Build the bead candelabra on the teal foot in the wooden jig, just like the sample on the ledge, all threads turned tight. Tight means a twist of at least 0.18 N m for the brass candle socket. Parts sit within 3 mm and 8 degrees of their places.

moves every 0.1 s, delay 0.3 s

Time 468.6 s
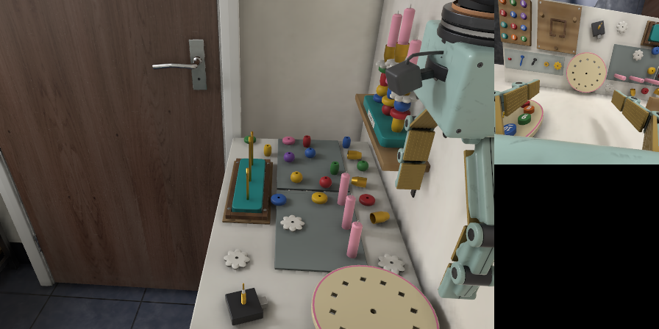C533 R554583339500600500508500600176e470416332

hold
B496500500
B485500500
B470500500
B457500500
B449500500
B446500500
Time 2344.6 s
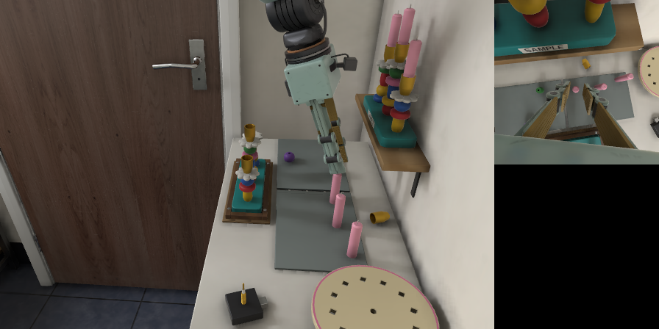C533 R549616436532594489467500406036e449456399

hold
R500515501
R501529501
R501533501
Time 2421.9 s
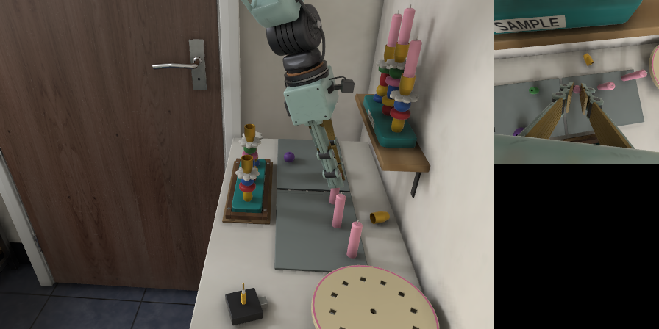C533 R550628436532594488467500406018e453464401

hold
hold
hold
hold
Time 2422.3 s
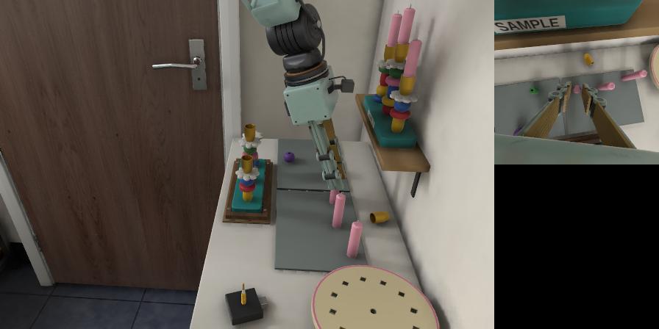C533 R550628436532594488467500406030e453464401

hold
hold
R500483500
R500468500500500500506
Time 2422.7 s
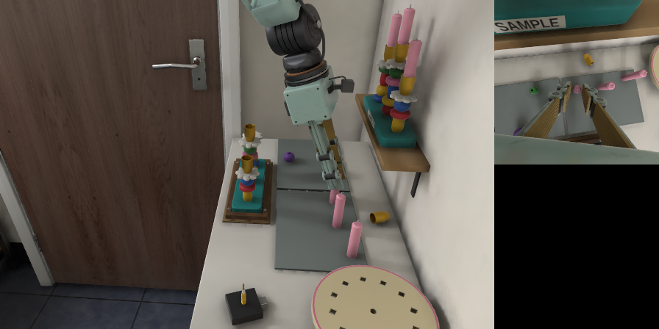C533 R550628436532594488467500406030e453464401

R499467500
R500481500
R500493499
hold
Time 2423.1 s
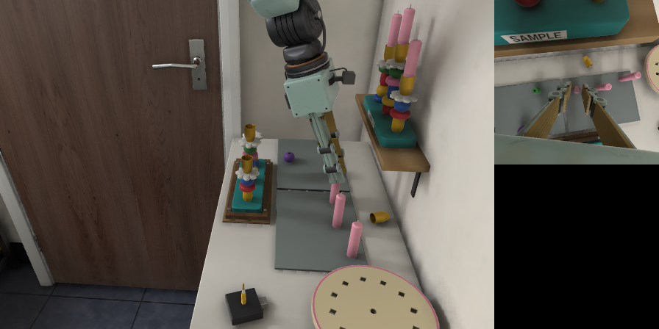C533 R549619436533594489467500406035e449457399

hold
hold
hold
hold
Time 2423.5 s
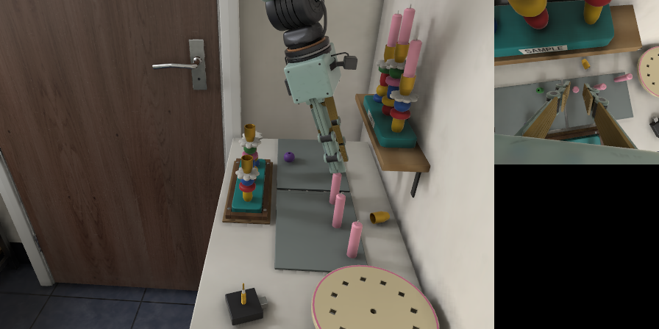C533 R549616436532594489467500406036e449456399

R500515501
R500529501
R501533500
R500523499
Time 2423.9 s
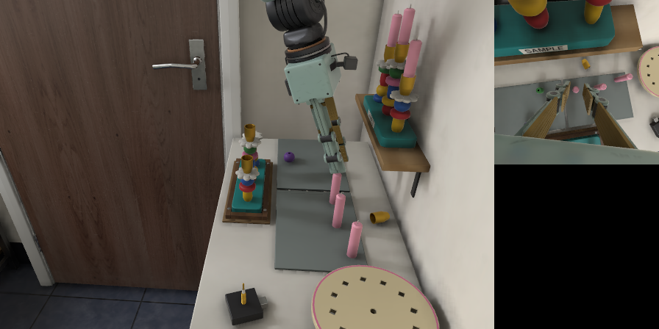C533 R549617436532594489467500406036e449458399

R500510500
hold
hold
R499500500501500500478
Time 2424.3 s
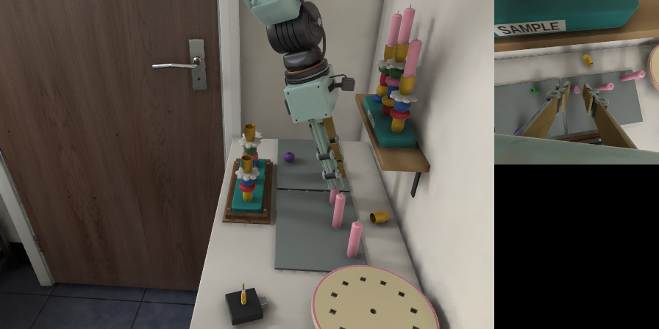C533 R550628436532594488467500406036e453464401

hold
R500500500
hold
hold
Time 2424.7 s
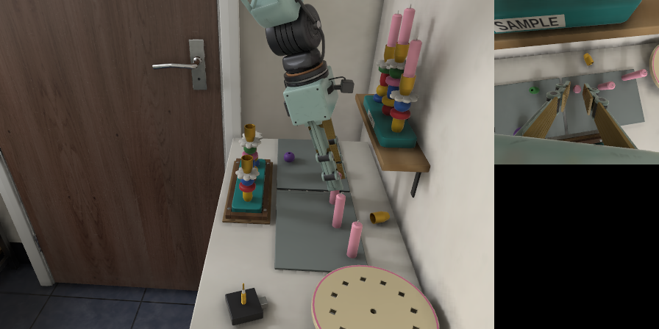C533 R549628436532594489467500406026e453464401

hold
R500500500500500500493
R500500500500500500504
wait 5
R500491500
R500484500
R499490500
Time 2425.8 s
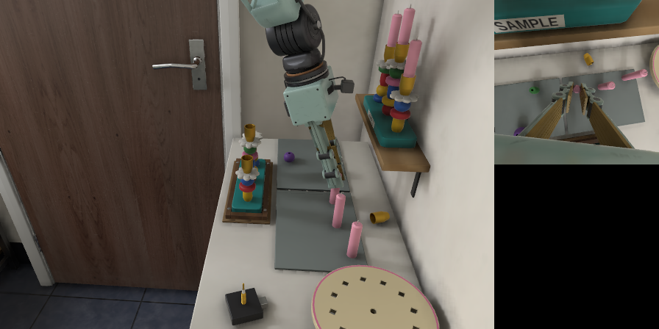C533 R549628436532594489467500406018e453464401

R500504500
R501511500
R500509500
R500506500
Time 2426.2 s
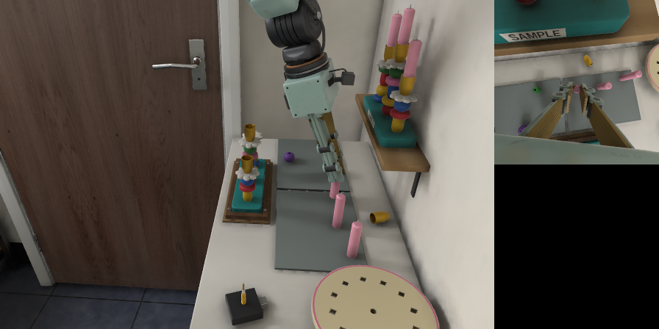C533 R549625436532594489467501406018e452462400

hold
hold
hold
R500501500500500500511
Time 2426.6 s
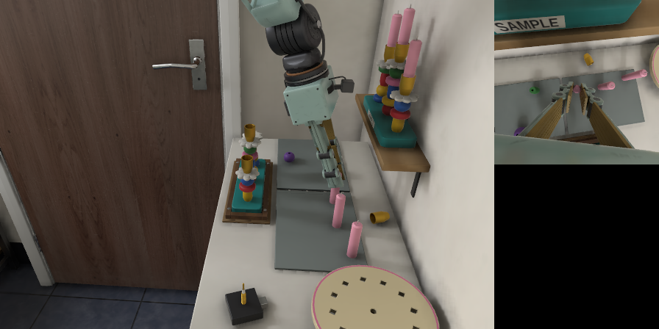C533 R549628436532594489467501406018e453464401

hold
R500500500
hold
hold
hold
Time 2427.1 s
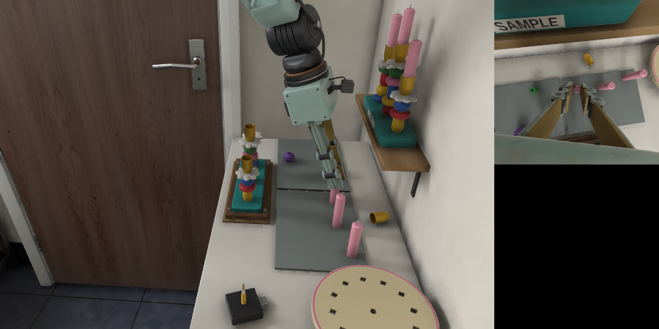C533 R550628436532594489467501406030e453464401

hold
hold
hold
R500483500
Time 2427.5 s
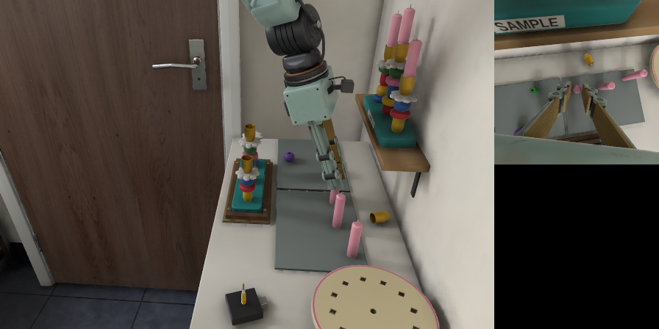C533 R549628436532594489467501406030e453464401

R500468500500500500506
R499466499
R500480500
R500493500
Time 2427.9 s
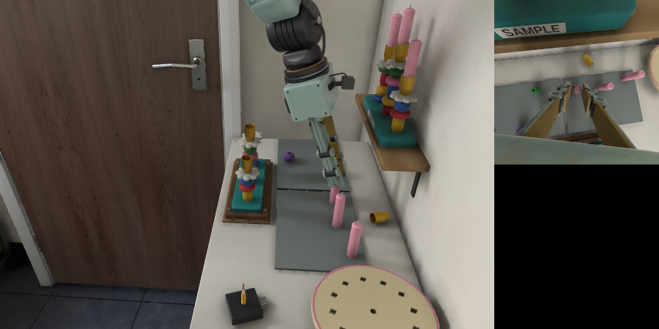C533 R549621436533594489467501406030e450459400

hold
hold
hold
hold
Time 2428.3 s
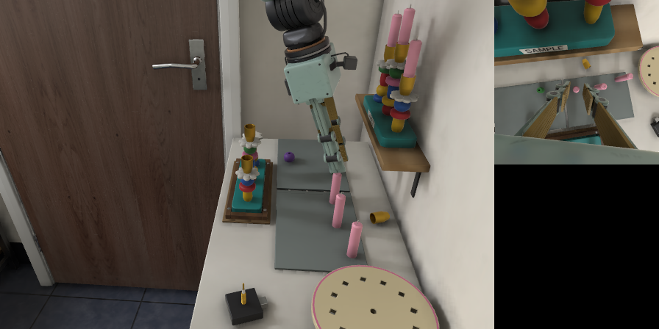C533 R549616436532594489467501406036e449456398

hold
R501515500
R501530500
R501533500
R500522500
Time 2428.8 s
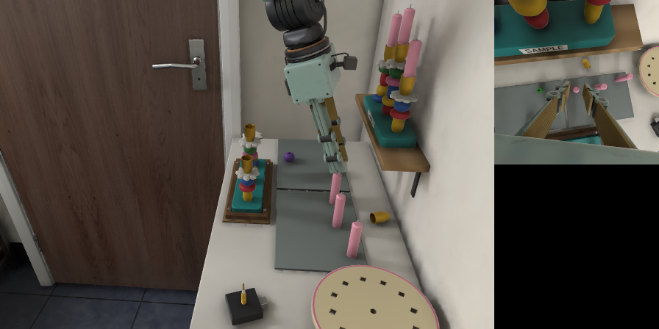C533 R549620436532594489467500406036e449457399

R500509500500500500500
R500505500
hold
R500499500500500500478
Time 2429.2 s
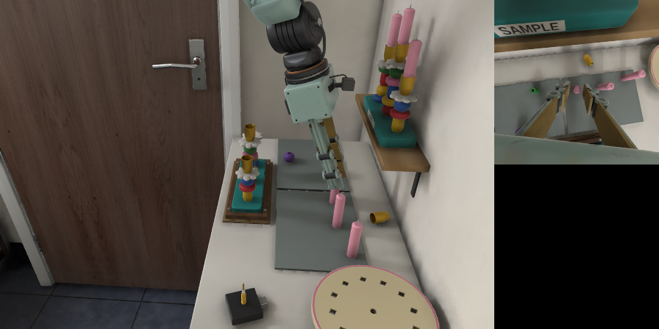C533 R550628436532594489467500406036e453464401

hold
hold
hold
hold
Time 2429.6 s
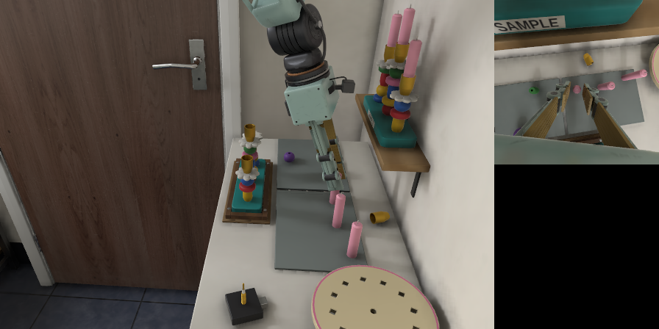C533 R550628436532594489467500406019e453464401

hold
R500500500500500500493
R500500500500500500504
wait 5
R500491500
R500484500
R499490500
R500504500
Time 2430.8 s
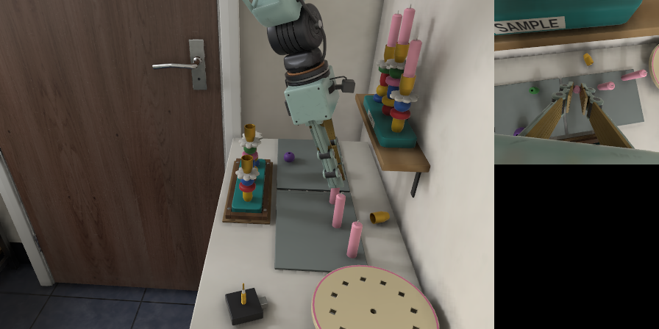C533 R550628436532594488467500406018e452463401

R500512500
R500510501
R500506501
hold
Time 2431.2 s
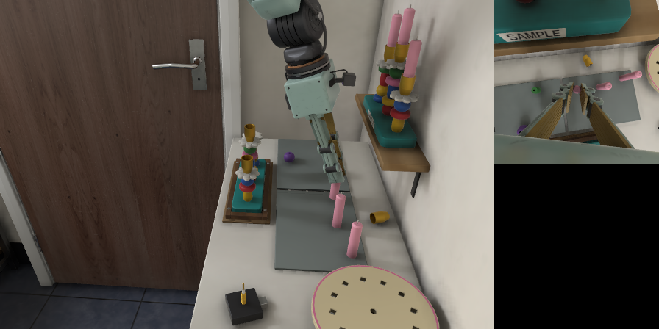C533 R550626436532594488466500406018e452463401

hold
hold
R500501499500500500511
hold
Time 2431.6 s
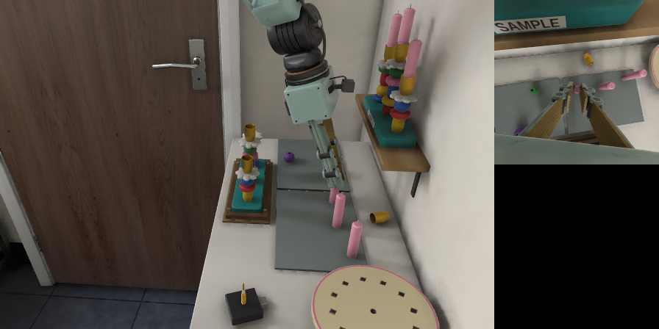C533 R549628436532594488467500406018e453464401

R500500500
hold
hold
hold
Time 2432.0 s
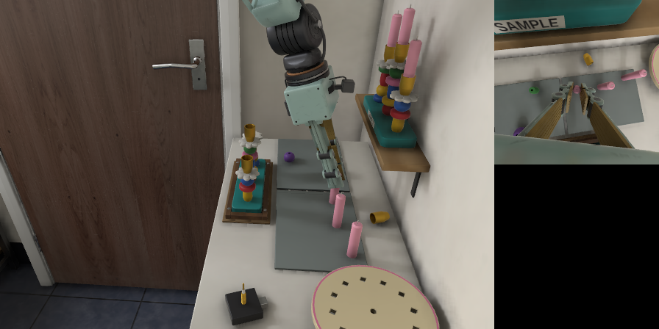C533 R550628436532594489467500406030e453464401

hold
hold
hold
R500483500
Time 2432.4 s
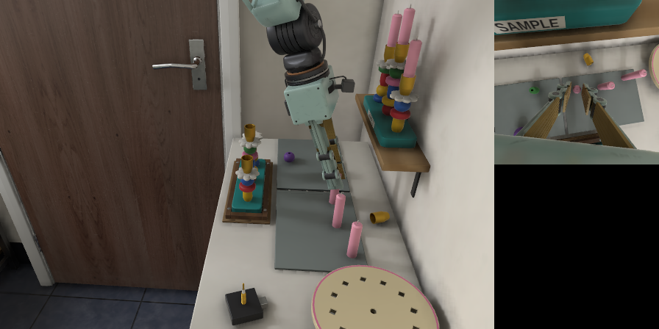C533 R550628436532594489467500406030e453464401

R500468500500500500506
R499467500
R500481500
R500493500
hold
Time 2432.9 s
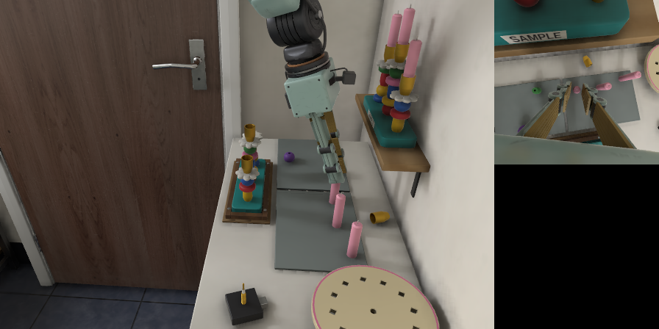C533 R549619436532594489467500406030e449458399

hold
hold
hold
hold
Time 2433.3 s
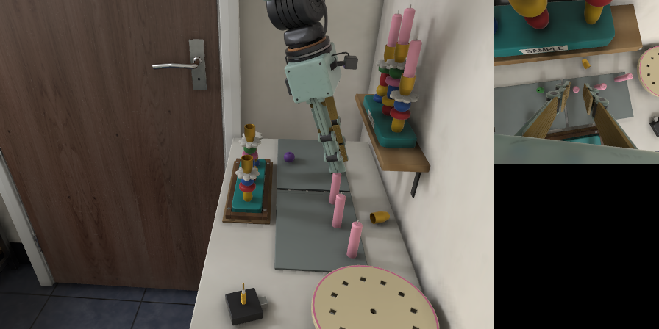C533 R549616436532594489467500406036e449457399

R500516500
R500530500
R501533500
R500522499
R500510500
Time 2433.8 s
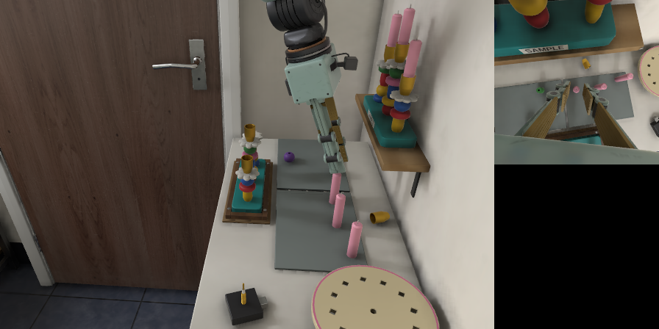C533 R549622436532594489467500406036e451460400

hold
hold
R500499500500500500478
hold
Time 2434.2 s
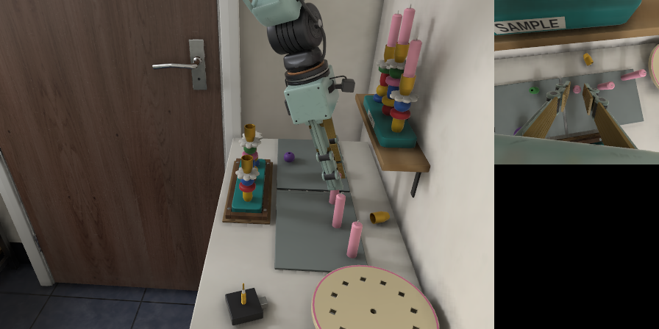C533 R550628436532594488467500406036e453464401

hold
hold
hold
hold
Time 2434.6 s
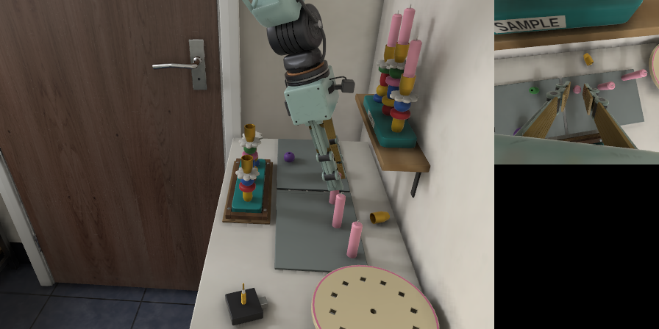C533 R550628436532594488467500406025e453464401

R500500500500500500493
R500500500500500500504
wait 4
R500491500
R500484500
R499490499
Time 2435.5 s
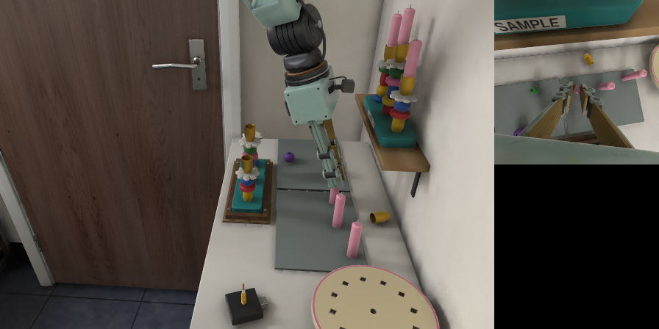C533 R550628436532594488467500406018e453464401

R500505499500500500500
R501512500
R500510500
R500506500
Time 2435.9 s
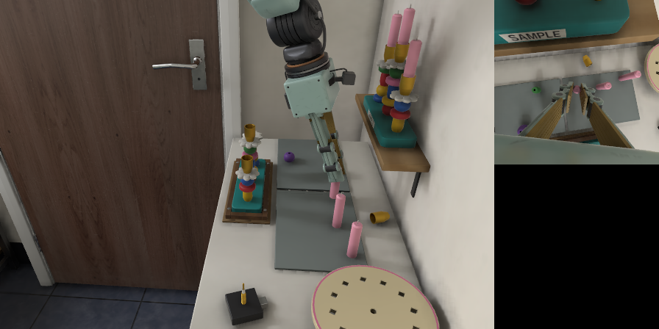C533 R549625436532594488467500406018e452462401

hold
hold
hold
R500500500500500500511
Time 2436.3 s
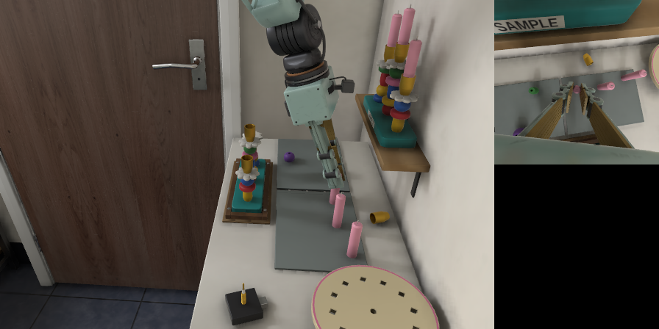C533 R550628436532594489467500406018e453464401

hold
hold
hold
hold
hold
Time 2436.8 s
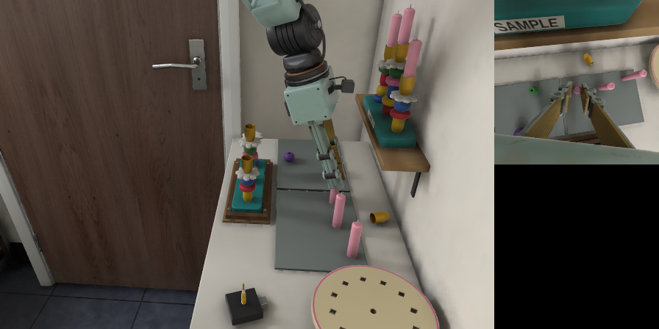C533 R550628436532594489467500406030e453464401

hold
hold
R500483500
R500468500500500500506
R499466500
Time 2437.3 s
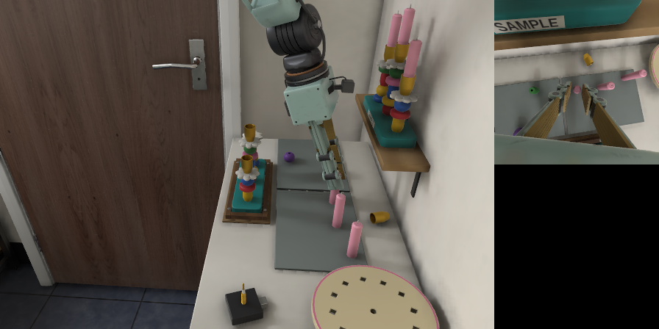C533 R550628436532594489467500406030e453464401

R500481501
R500493500
hold
hold
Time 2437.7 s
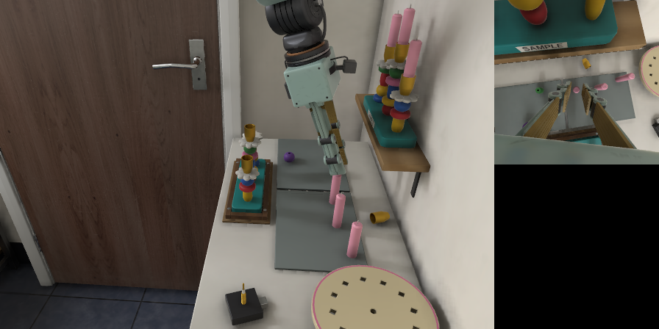C533 R549617436532594489467500406036e449457399

hold
hold
hold
R500516500
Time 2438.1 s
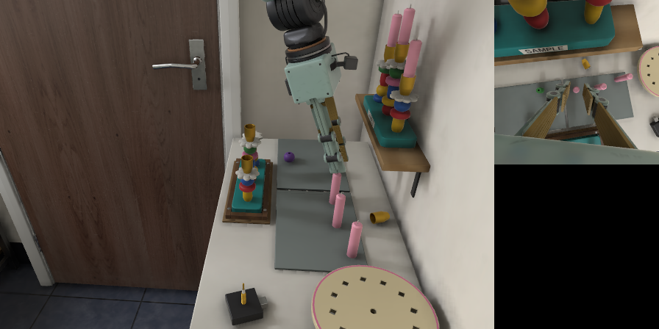C533 R549616436532594489467500406036e449457399

R500530500
R501533500
R500522500
R500510500
hold
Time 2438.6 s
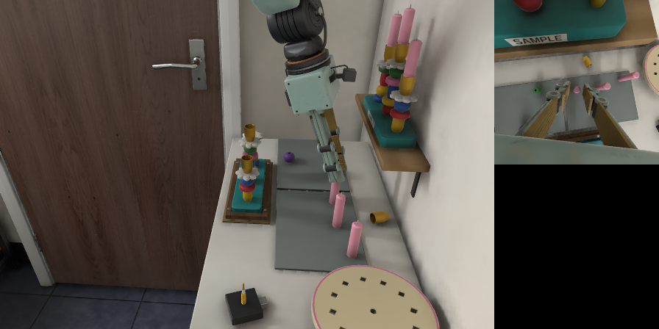C533 R550626436532594488466499406036e452462401

hold
R499499500500500500478
hold
hold
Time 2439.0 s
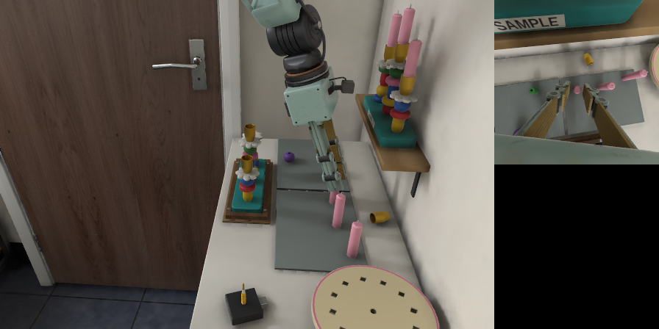C533 R550628436532594488467500406036e453464401

hold
hold
hold
R500500500500500500493
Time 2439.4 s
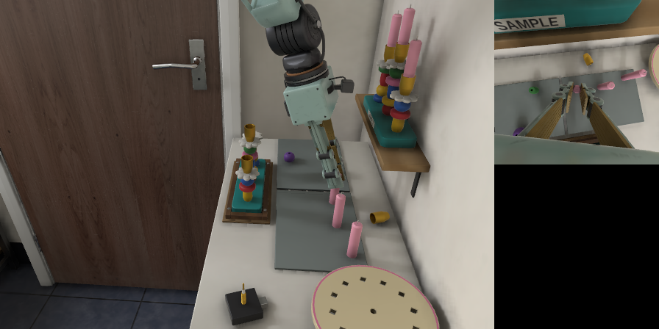C533 R549628436532594488467500406018e453464401

R500500500500500500504
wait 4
R500491500
R500484500
R500490500
R501504500
R501512500
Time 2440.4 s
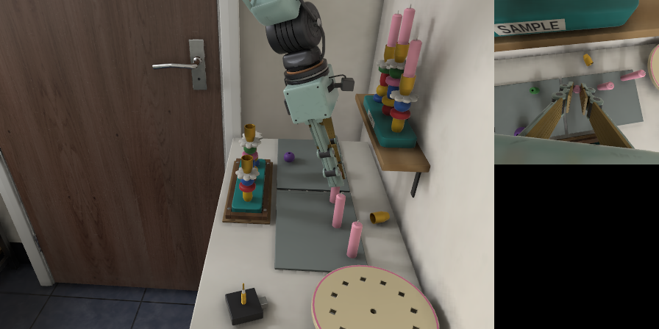C533 R549624436532594489467500406018e452462401

R500510500
R500506501
hold
R499500500
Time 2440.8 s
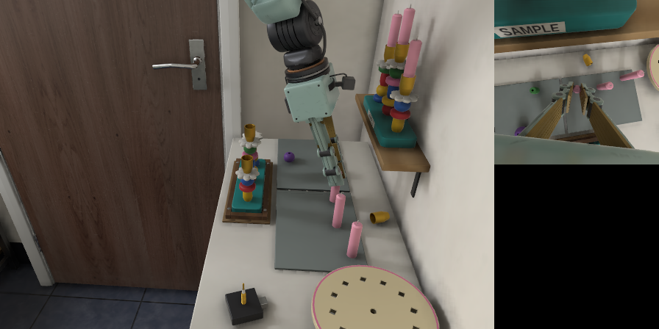C533 R550627436532594488467500406018e453464401

hold
hold
hold
R500500500500500500511
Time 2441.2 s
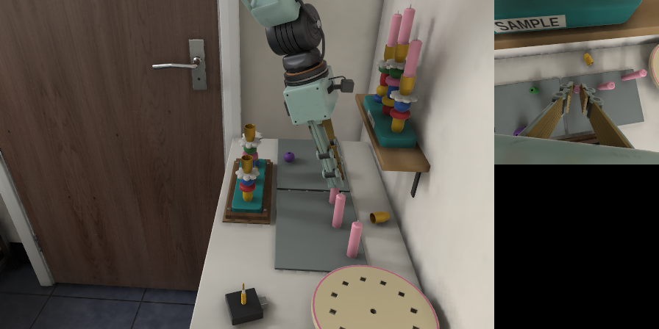C533 R549628436532594488467500406018e453464401

hold
hold
hold
hold
hold
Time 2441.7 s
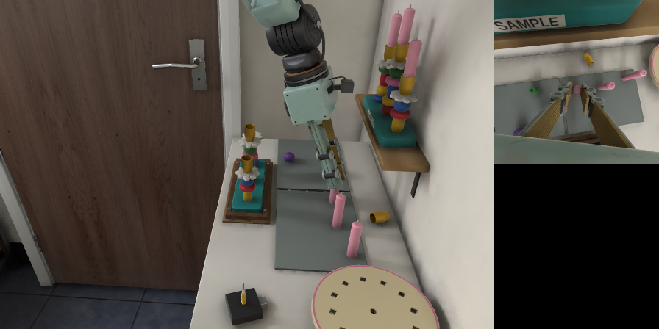C533 R549628436532594488467500406030e453464401

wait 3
R500483500
R500467500500500500506
R500466500
R501481500
R500494500
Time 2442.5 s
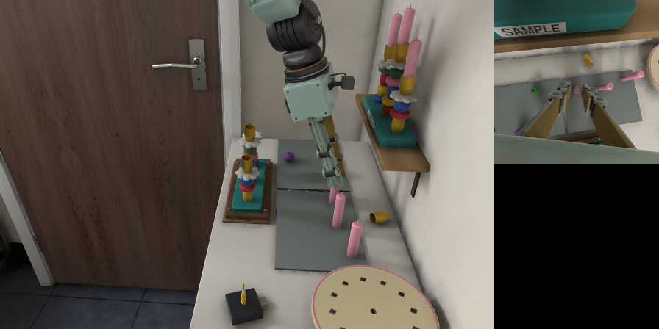C533 R549621436533594489467500406030e450460400

hold
R501499500
hold
hold
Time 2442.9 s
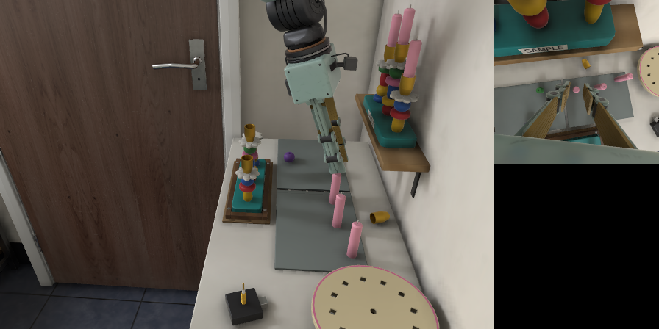C533 R549616436532594489467500406036e449456399

hold
R500516500
R500530500
R500533500
R499522500
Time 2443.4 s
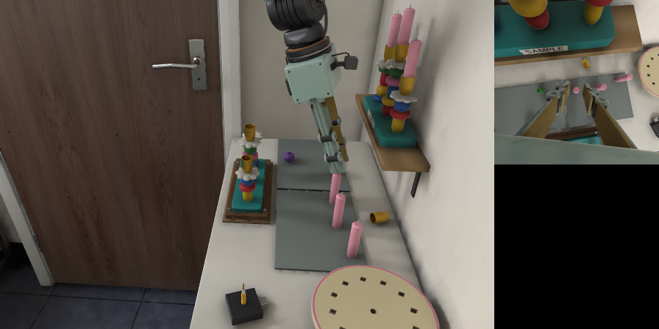C533 R549617436532594488467500406036e450458399

R499510500
hold
hold
R500499500500500500478
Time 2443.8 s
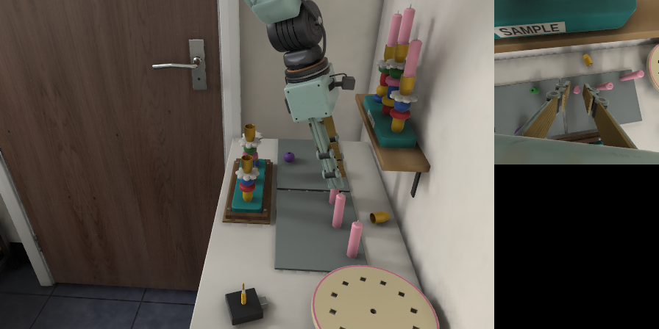C533 R550627436532594488467500406036e453464401

hold
hold
hold
hold
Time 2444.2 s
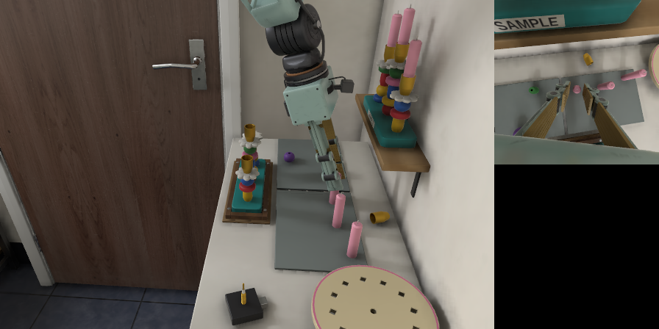C533 R549628436532594488467500406032e453464401

hold
R500500500500500500493
R500500500500500500504
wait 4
R500491500
R500484500
R500490500
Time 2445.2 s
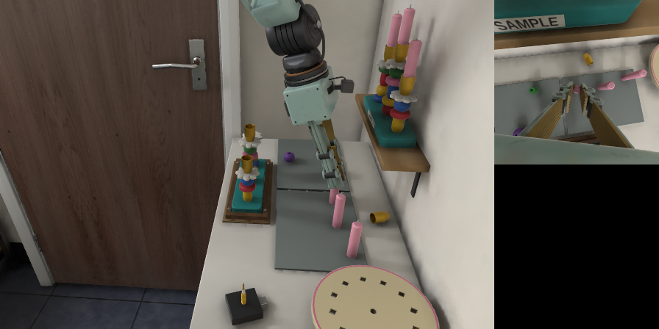C533 R549628436532594488467500406018e453464401

R501504501
R501512501500500500500
R500510500
R500506500
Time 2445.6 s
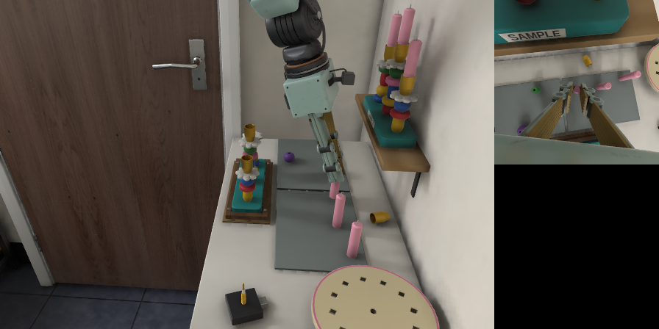C533 R550625436532594488467500406018e452462401

hold
hold
hold
R500501500500500500511
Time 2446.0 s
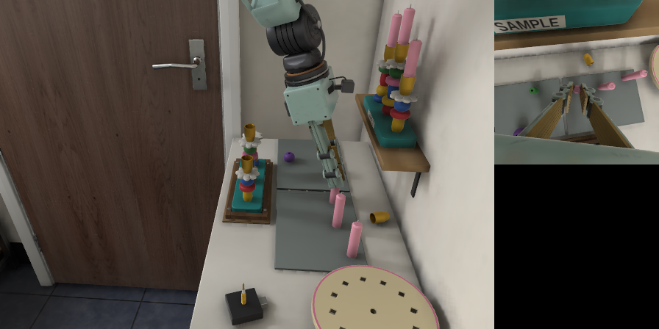C533 R550628436532594489467500406018e453464401

hold
R500500500
hold
hold
hold
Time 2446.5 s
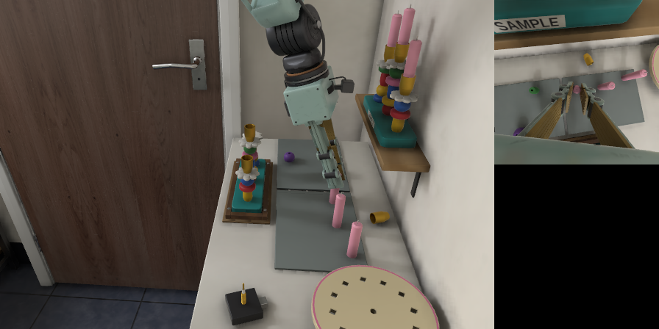C533 R550628436532594489467500406030e453464401

hold
hold
hold
hold
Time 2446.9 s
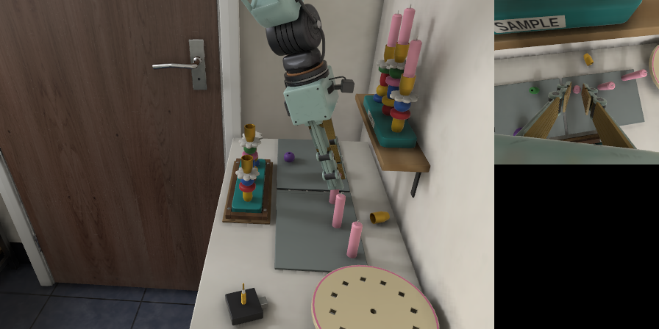C533 R550628436532594489467500406030e453464401

hold
hold
hold
R500483500
